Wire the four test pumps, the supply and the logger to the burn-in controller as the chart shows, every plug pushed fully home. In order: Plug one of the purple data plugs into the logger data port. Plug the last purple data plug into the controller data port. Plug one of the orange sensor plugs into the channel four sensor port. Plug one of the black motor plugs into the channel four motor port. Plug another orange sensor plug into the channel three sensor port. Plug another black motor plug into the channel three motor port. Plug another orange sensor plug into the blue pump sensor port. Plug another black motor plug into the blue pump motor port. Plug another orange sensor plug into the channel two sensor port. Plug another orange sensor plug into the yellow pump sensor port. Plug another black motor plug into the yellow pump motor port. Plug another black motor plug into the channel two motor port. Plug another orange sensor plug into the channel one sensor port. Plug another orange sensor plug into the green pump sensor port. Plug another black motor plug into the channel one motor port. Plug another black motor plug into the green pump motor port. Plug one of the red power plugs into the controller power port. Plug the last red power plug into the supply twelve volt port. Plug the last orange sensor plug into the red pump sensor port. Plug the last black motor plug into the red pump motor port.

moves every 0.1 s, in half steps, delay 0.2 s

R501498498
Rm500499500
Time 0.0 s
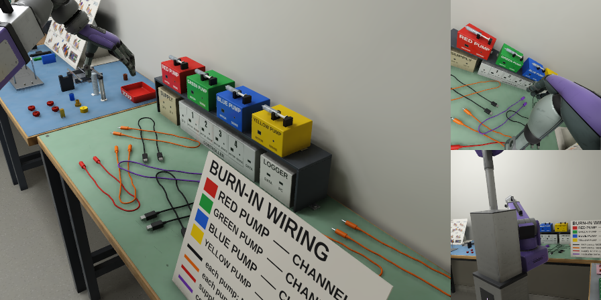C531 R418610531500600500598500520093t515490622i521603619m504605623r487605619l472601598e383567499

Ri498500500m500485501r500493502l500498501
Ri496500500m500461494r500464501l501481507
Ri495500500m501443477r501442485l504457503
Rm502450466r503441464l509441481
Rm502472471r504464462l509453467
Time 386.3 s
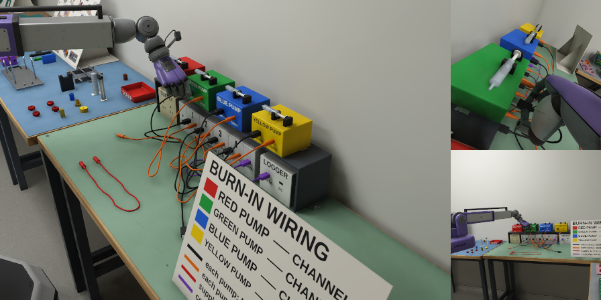C531 R461646570518597519551508414000t518535604i518561604m507532570r492528563l483531556e411595574

Rt503518489i502483488
Rt503519488i503482488
Rt504519488
Ri504483489
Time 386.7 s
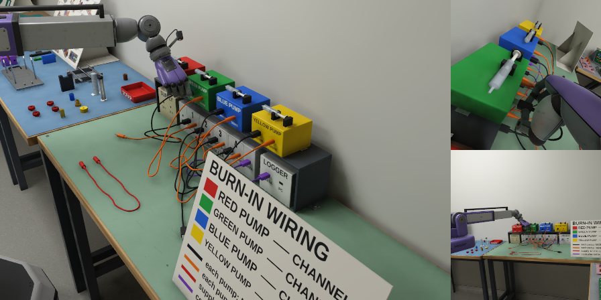C531 R461646570516597520550510414000t518535603i519560603m507532570r492528563l483531556e412595573

R497502501
R493502497
R493500497
Rt502518489i503485491
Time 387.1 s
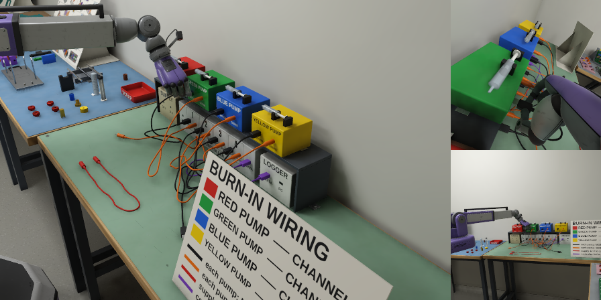C531 R461646570516597520550510414000t519535604i519560603m507532570r492528563l483531556e412595573

R497496497497500501500t501514492i502489494m500500499
R499498497t501509495i501493497l501500500
R500498500497500501500
R502498501l500500501
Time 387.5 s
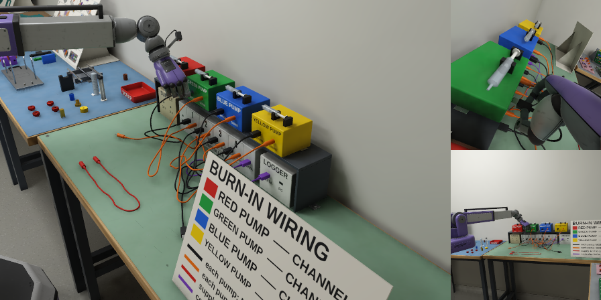C531 R460647570516597519550509414000t519535604i519560604m507532569r492528563l483531556e411595573

R504496502i502491495
R505498503t501510494m500500501
R505498503504502502500t501512493i502488493l501500501
R505500504505504503500t502514492i503486492
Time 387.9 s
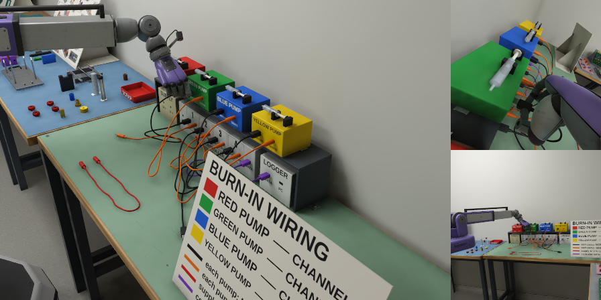C531 R461646570516597519550508414000t519535604i519561604m507532569r492528563l482531556e413595574

Rt503516491i503485491
R503500503502502501500t504518490i504483489
Rt504519488i504482487
hold
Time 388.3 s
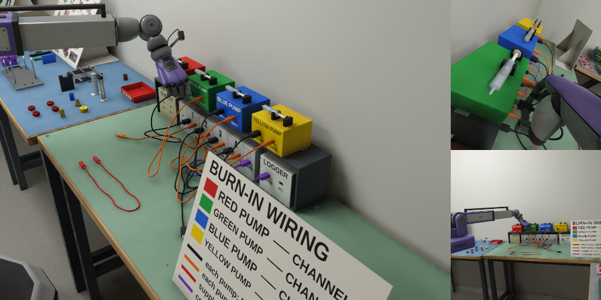C531 R461646570515597520548511413000t518535604i519561604m507532570r492528563l483531556e414594574

Ri504482488
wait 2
R496500498
R491500496501498498500
R492500494504494491500
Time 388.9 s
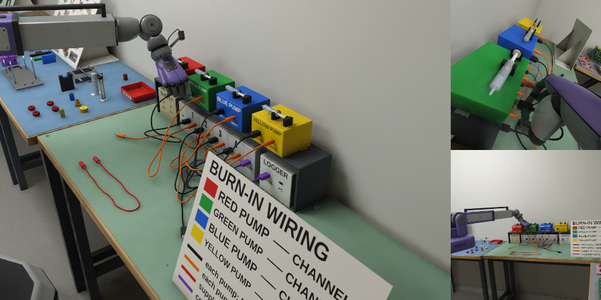C531 R461646570515597520547511413000t518535604i519560603m507532570r492528563l483531556e414594574

R494498495508490482500t502516490i503487492l501500500
R495498496511486476500t501511494i502491496m500500499r500500498
R497498497514484474500t501509495i501493497r500500499
R497498497515484472500
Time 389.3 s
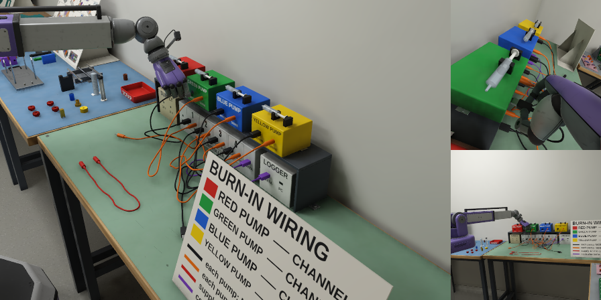C531 R460647570521594525552510415000t519535604i519560603m507532570r492528563l483531556e407596570

R497496497514486474500t501511494i502489494r500501499l501500501
R500496500510490483500t501513492i503488492m500500501
R504498502t501512493i502488493
R505498503t501509495i500491495
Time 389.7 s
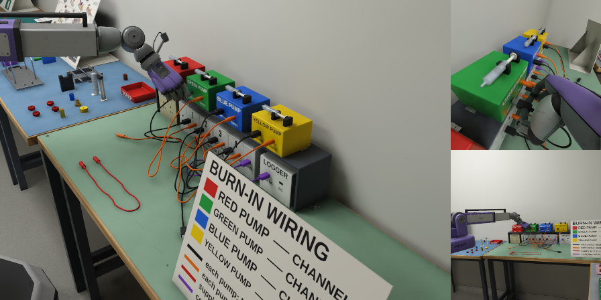C531 R461646570534587536562508422000t519535604i519561604m507532569r492529563l483531556e400600563

R504498502
R504498502504504502500t501510494
R505498504505506503500t501512493i502489494
Rt502514492i503487492
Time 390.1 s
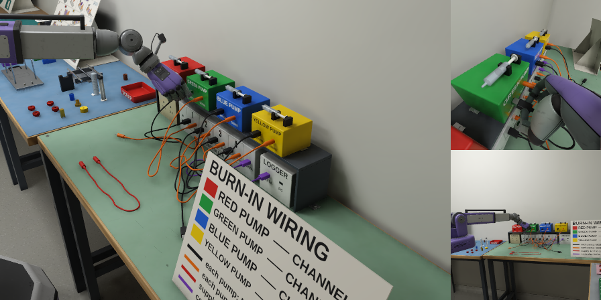C531 R461646570535586538563508423000t519535604i519560604m507532570r492529563l483531556e400600563

Rt503516491i503485491
Rt504518489i504484489
Rt504520488i504483488
hold
